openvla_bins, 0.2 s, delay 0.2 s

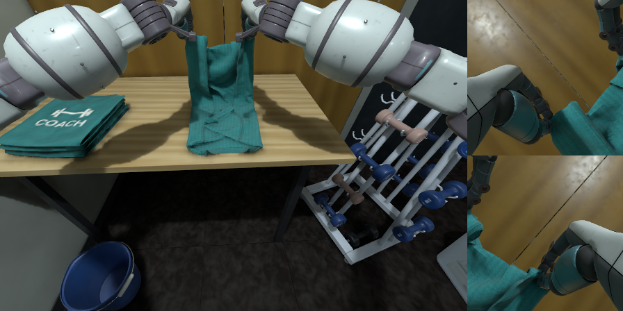R 54 -422 655, -3 0 100, -24 -97 -1, 0, tips 22 52 153, 30 73 154, 6 65 156. L -161 -415 646, -3 0 100, -17 99 -1, 0, tips 22 -51 152, 30 -70 155, 6 -67 153. Base. Head -3 44. Camera 431, 0 -72 -70

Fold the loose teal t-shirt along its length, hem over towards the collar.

129 142 128 130 128 128 0 128 128 128 128 128 128 128 128 128 128 142 128 128 128 128 0 128 128 128 128 128 128 128 128 128 128 128 128 128 128
